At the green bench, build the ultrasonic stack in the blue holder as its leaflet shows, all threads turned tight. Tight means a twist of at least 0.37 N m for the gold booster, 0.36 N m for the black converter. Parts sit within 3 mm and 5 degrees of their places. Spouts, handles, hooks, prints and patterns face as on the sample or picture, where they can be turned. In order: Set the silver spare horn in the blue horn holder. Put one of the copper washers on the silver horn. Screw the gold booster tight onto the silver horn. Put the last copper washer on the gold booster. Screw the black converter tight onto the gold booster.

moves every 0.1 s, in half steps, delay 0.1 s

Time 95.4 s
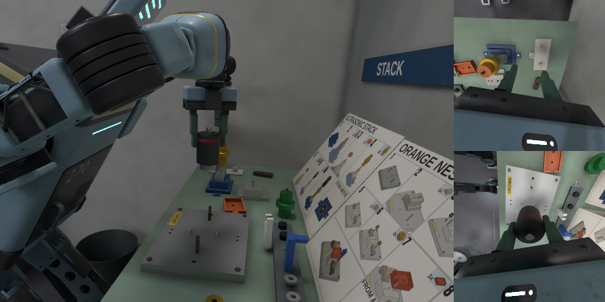C514 R492539420500600499595500532053e467498346 L496545531500600500530500595048e433498574

R501480589500466500500e521490583
R501482586500468500500e515492580
R501484569500476500500e509494566
R500488547500482500500e504496545 L500500500
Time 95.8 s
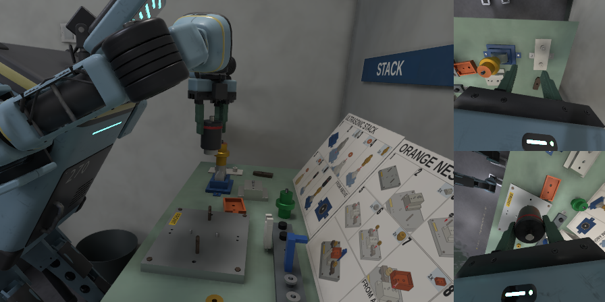C514 R493536439500600500584500555053e472496365 L496545531500600500530500595048e433498574

R501494523e502498521
Re500498506 Le503506503
R500498500
hold
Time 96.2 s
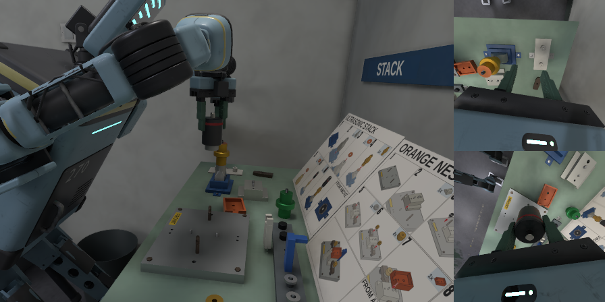C514 R493535444500600500580500559053e473496371 L496545531499600500530500595048e433498574

B500500501
B503503509
B508509525
B512515542
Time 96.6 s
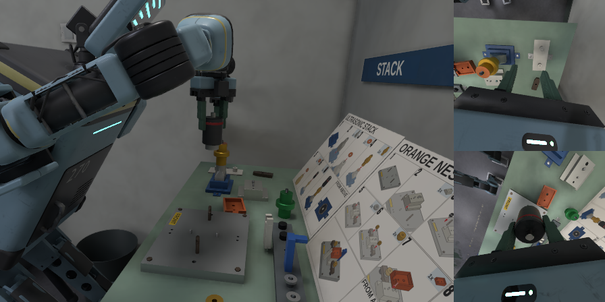C514 R493535446500600500579500561053e474496373 L494545533500600501528500596048e432499575

B516520555
B518523562
B519523565
B518522562
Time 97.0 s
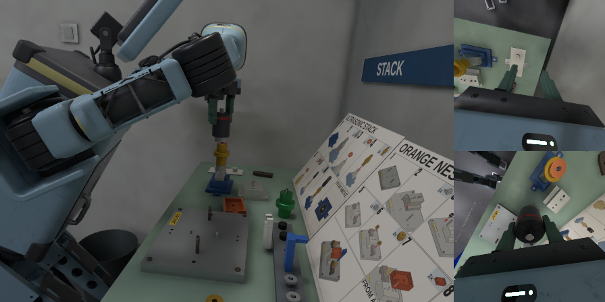C514 R498535475500600500568500574053e490496396 L485546561500600500512500599048e417499589

B515519553
B511514540
B506508523
hold
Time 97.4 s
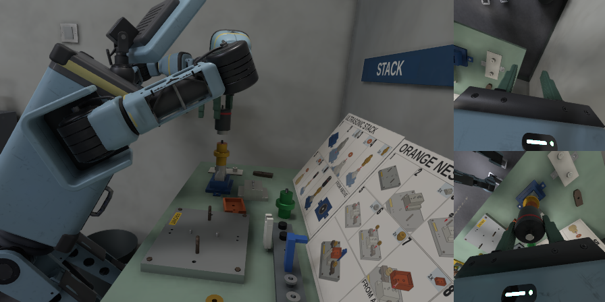C514 R499535498500600499557501582053e503496423 L473546581500600500498500600048e399499601

hold
L500498497
hold
hold
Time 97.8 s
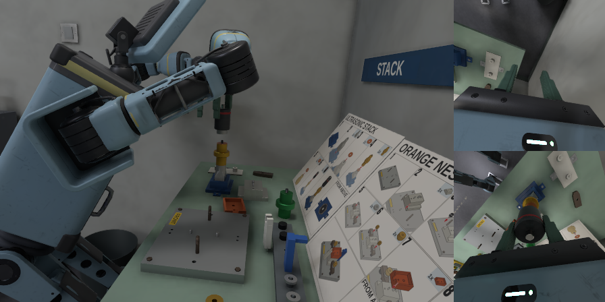C514 R498535499500600500556500583053e504496424 L472545582500600500496500600048e398499602

hold
hold
hold
R500500500
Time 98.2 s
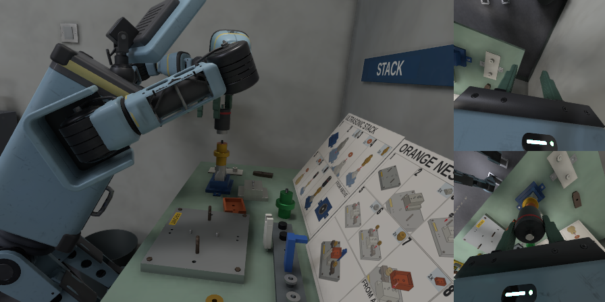C514 R498535499500600500556500583053e504496425 L472545582499600500496500600048e398499602

R501506501
R501508501
R500508500
R500506500
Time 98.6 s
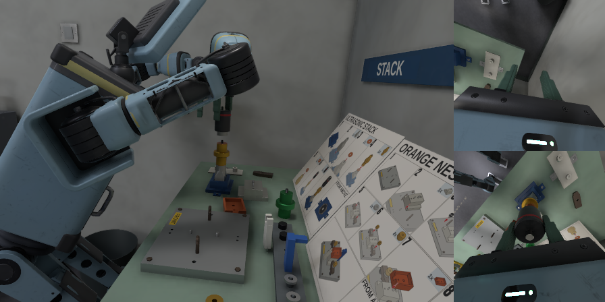C514 R499537500500600500556500583053e504496425 L472545582499600500496500600048e398499602

R501506501
R500508503
R500508503
R500508500
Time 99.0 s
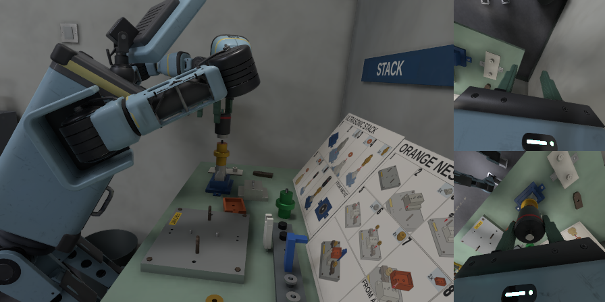C514 R499539500500600500556500583053e505498425 L472545582499600500496500600048e398499602

R500508500
R500508500
R500506500
R500506500
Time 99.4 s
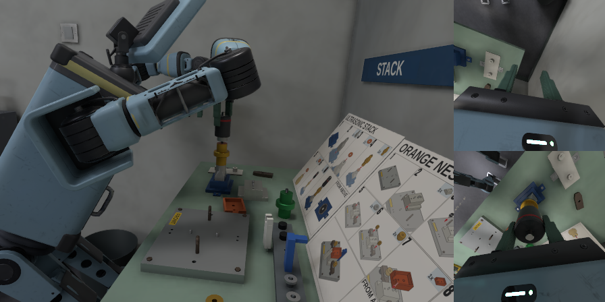C514 R499541500500600500556500583053e505499425 L472545582499600500496500600048e398499602

R500504500
R500504500
R500506500
R500498500500500500500
hold
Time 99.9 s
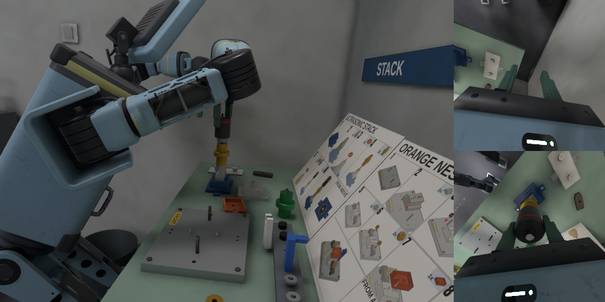C514 R499542500500600500556500583053e506499425 L472545582500600500496500600048e398498602

hold
hold
hold
hold
R500498500500542500500
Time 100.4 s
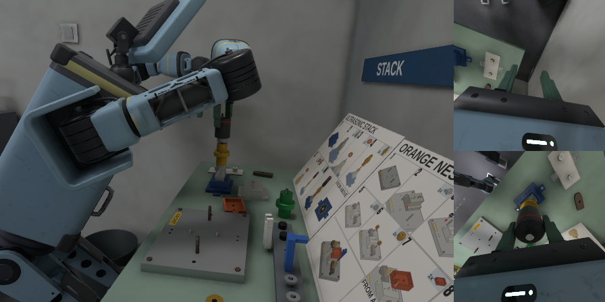C514 R499542500500600500556500583053e506499424 L472545582499600500496500600048e398499602

R500498500500586500500
R500498500500600500500
R500498500500600500500e487474499
R500498500500602500500
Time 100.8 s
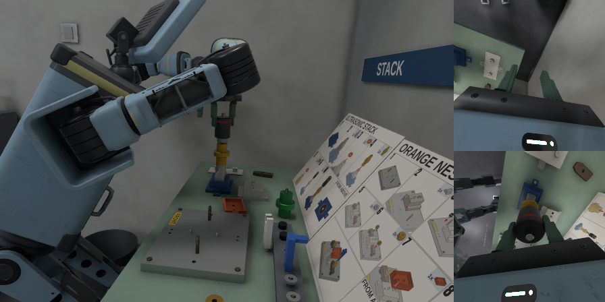C514 R499542500500600500593500536053e505497424 L472545582499600500496500600048e398499602

R500498500500602500500
R500498500500602500500e484472499
R500498500500602500500
R500498500500600500500
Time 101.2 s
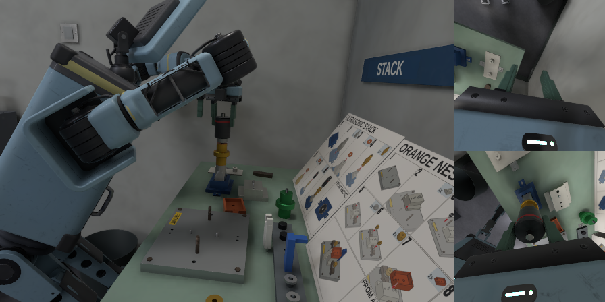C514 R499542500500600500592500460053e502491423 L472545582500600500496500600048e398498602

R500498500501600501500e482472496
R500498500501602501500
R499498499501602501500
R499498499501602501500e491488497
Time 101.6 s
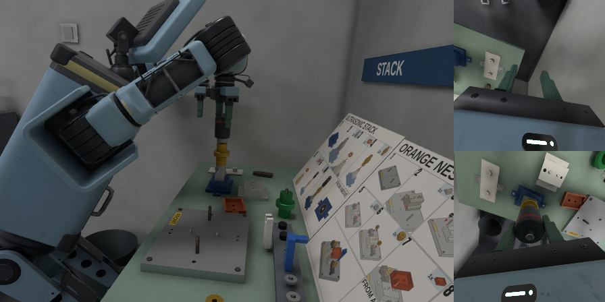C514 R500542500500600500538499408053e498485423 L472545582499600500496500600048e398498602

R499500501501600501500
R499500501501600501500e499498499
R497500500503602500500e501500496
R500500500503602500500e503502494
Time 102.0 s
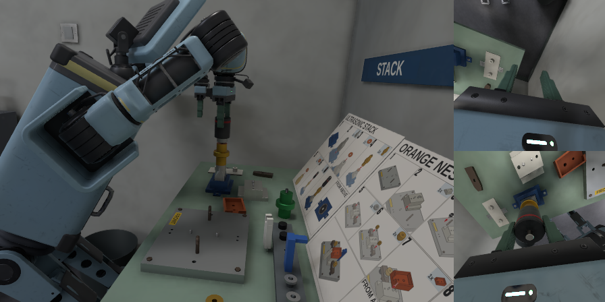C514 R499542500500600499463499407053e496482424 L472545582500600500496500600048e398499602

R500500500503596500500
R500500500503570500500e500498497
R499502501503540500512e510510495
R500502503503518500500
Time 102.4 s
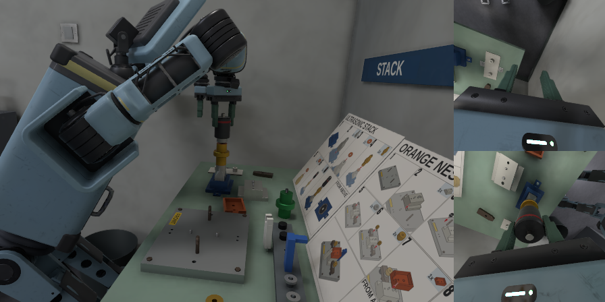C514 R499542500500600499416500445054e495482423 L471545582500600500496500600048e398499602

hold
hold
R500500497500500500500
hold
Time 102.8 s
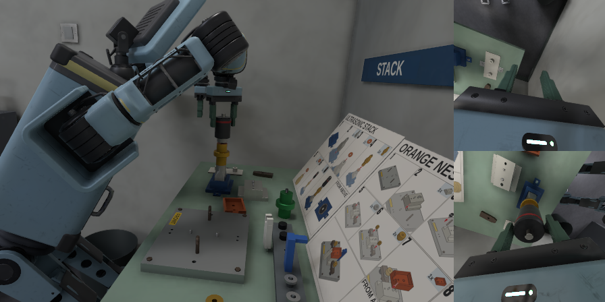C514 R499542500500600500414500449065e496483423 L472545582500600500496500600048e398498602

R500500500
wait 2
R500500500500454500500
R500500500500406500500
R500500500500392500500
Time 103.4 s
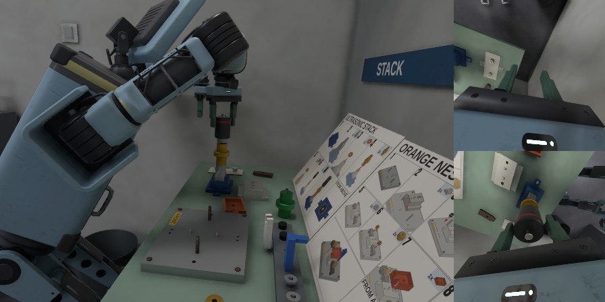C514 R499542500500600500422500438065e497484423 L471545582500600500496500600048e398498602

R500500500499392499500
R500500500499390499500
R500500500500390500500
R500500500500390500500
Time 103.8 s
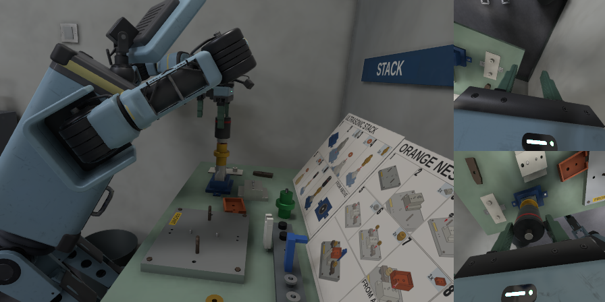C514 R499542500500600500493500400065e502491423 L472545582500600500496500600048e398499602

R500500500500390500500e511522503
R500500500500390500500
R500500500500390500500
R499500501500392500500
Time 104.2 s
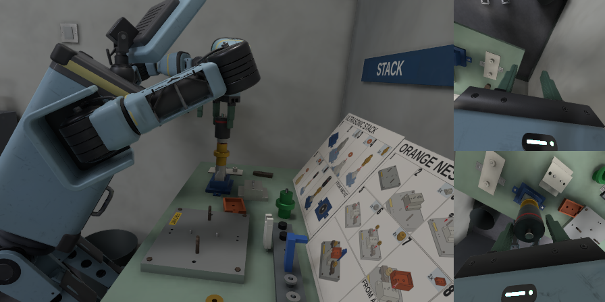C514 R499542500500600500570500429065e505497423 L472545582500600500496500600048e398498602

R500500503499392499500
R500500500499390499500
R500500500500390500500e507520504
R500500500500390500500
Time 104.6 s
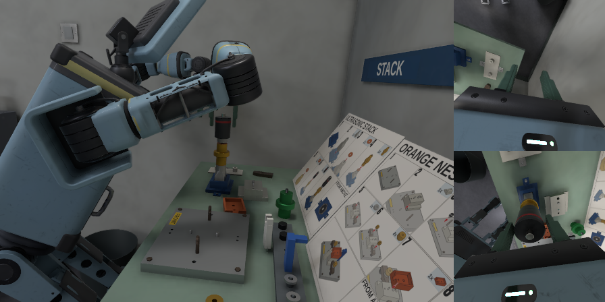C514 R499542500500600500600500504065e507503425 L472545582500600500496500600048e398498602

R500500500500390500500
R499502501500390500500
R500500500499390499500
R500500500499392499500e503514506
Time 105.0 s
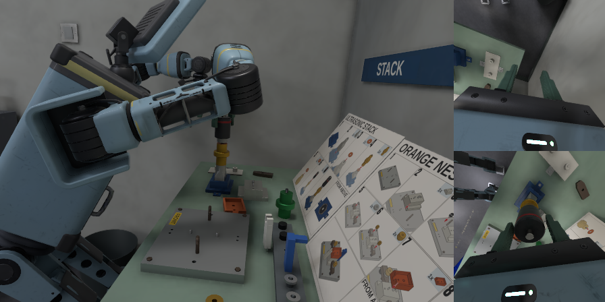C514 R499542500500600500564500577065e509507426 L472545582500600500496500600048e398498602

R500500500500392500500
R500500500500392500500
R500500500499394499500e500502500
R499500501500396500500e497488497
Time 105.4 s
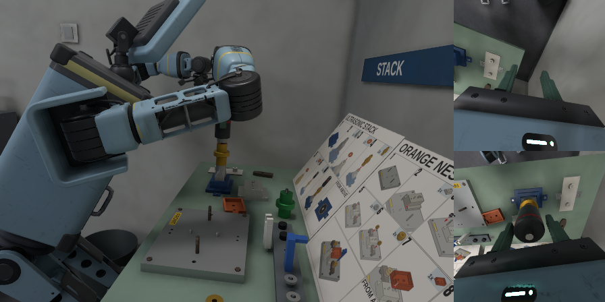C514 R499542500500600500486500599065e509511427 L472545582500600500496500600048e398498602

R500500500500396500500
R501500499499394499500
R500500500499394499500
R499500501500428500500
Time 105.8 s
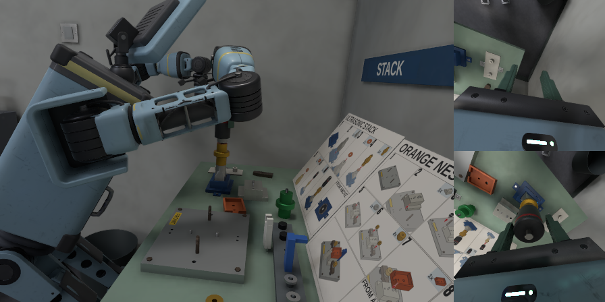C514 R499542500500600500426500567065e510512428 L471545582500600500496500600048e398499602

R500500500500472500500
R500500500
R500500500500500500485
hold
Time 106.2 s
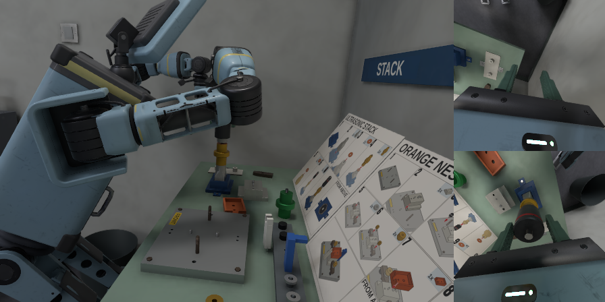C514 R499542500500600500405500530065e510513428 L472545582500600500496500600048e398499602

hold
hold
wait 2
R500500500500546500500e495474490
R500500500500592500500
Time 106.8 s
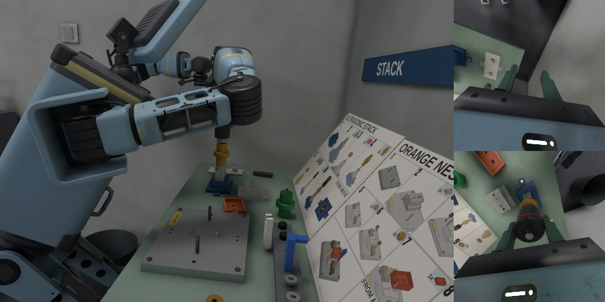C514 R499542500500600500405500530053e510513428 L472545582500600500496500600048e398499602

R500500500500606500500
R499500501500608500500
R499500501501608501500e494478495
R500502500501608501500
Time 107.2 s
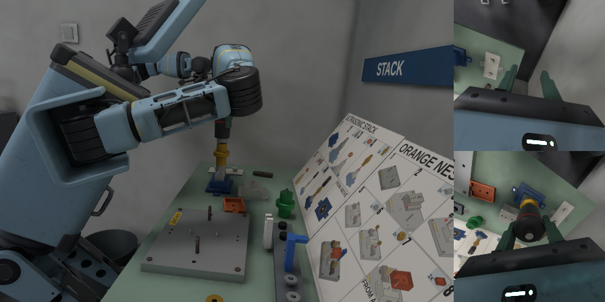C514 R499542500500600500442500581053e509508427 L472545582500600500496500600048e398498602

R500502500501608501500
R499502501501608501500
R499502501501608501500e493478493
R499502501501606501500
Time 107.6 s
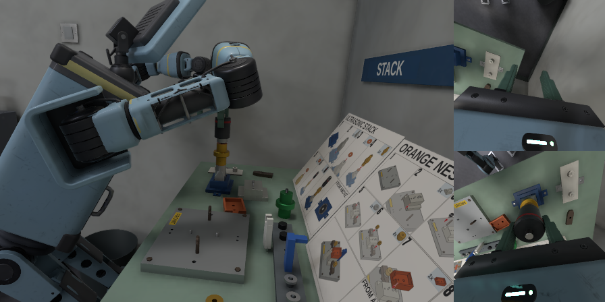C514 R499542500501600499531500595053e507503425 L472545582500600500496500600048e398498602

R499502501501608501500
R499502501503608500500
R499502501503608500500e488472492
R500502503503606500500
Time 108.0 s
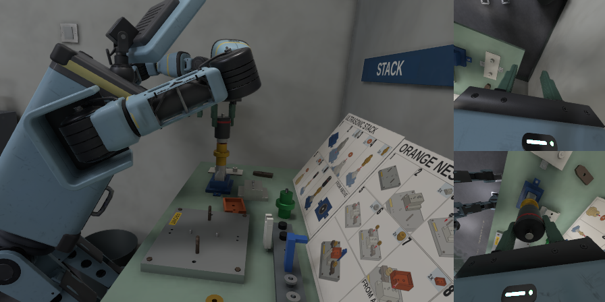C514 R499542500500600499590500543053e505498424 L472545582500600500496500600048e398498602

R500502503501608501500
R501502501501608501500
R499502501501606499500e484472496
R499502501501608499500
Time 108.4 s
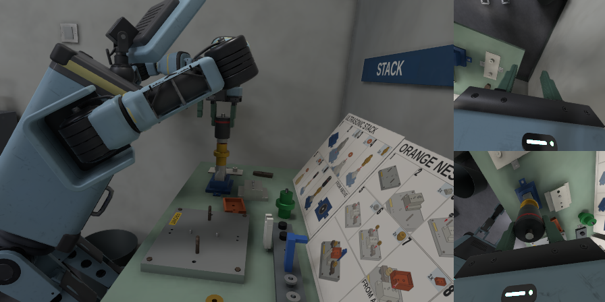C514 R499542500500600500593500463053e503493423 L472545582500600500496500600048e398498602

R499502501500608500500
R501502501500606500500e479468499
R500502500500606500500
R499502501500608500500
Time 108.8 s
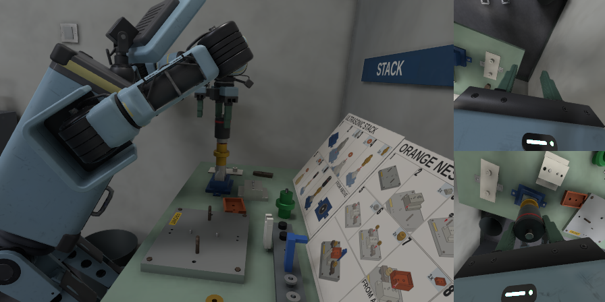C514 R499542500500600500536500407053e499486423 L472545582500600500496500600048e398498602

R499502501500608500500
R500502500500608500500
R500504500500608500500e469468507
R500504500500602500500
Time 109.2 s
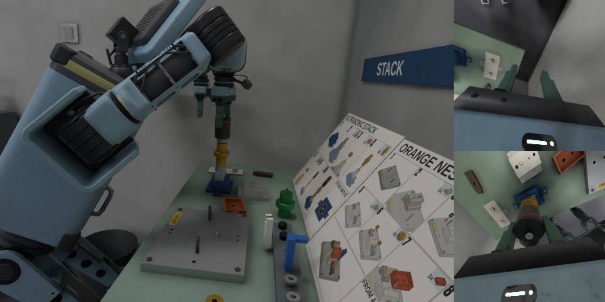C514 R499542500500600500456500410053e494480424 L472545582499600500496500600048e398498602

R500502500500572500500e486488503
R500502500500540500512e504504498
R500502500500518500500
hold
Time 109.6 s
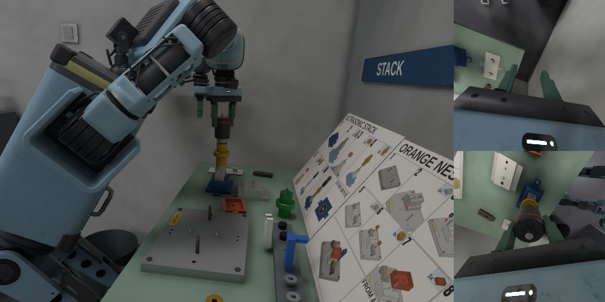C514 R499542500500600500415500447060e490476424 L471545582499600500496500600048e398499602

hold
hold
R500500500
hold
hold
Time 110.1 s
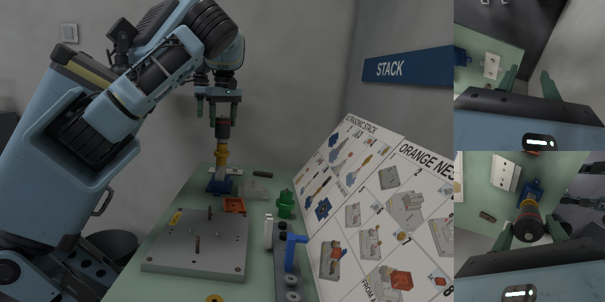C514 R499543500500600500414500449065e490476424 L472545582500600500496500600048e398499602

R500500500500454500500e538540495
R500500500500408500500
R504502498500392500500
R500500500500390500500
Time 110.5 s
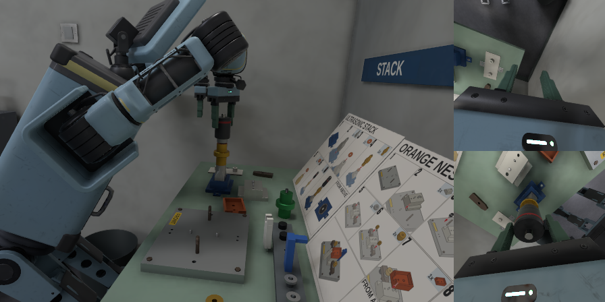C514 R499543500500600500436500423065e496483423 L471545582500600500496500600048e398498602

R499500501500390500500
R500500500500392500500
R500500500500392500500
R500500500501390499500
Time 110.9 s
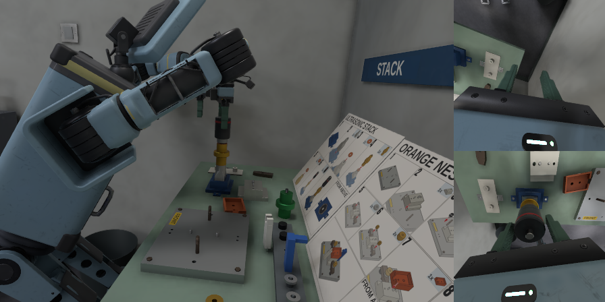C514 R499543500500600500524500403065e501490423 L472545582500600500496500600048e398498602

R500500500500390497500
R500500500499390499500
R499500501499390501500e509520505
R500500500500390500500
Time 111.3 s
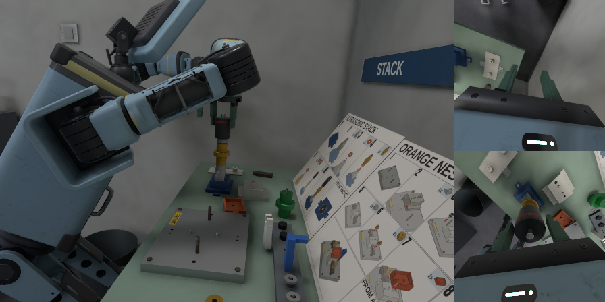C514 R499543500500600500589500454065e505497424 L472545582500600500496500600048e398498602

R500500500500390500500
R500500500500390500500
R500500500499392499500
R500500500499392499500
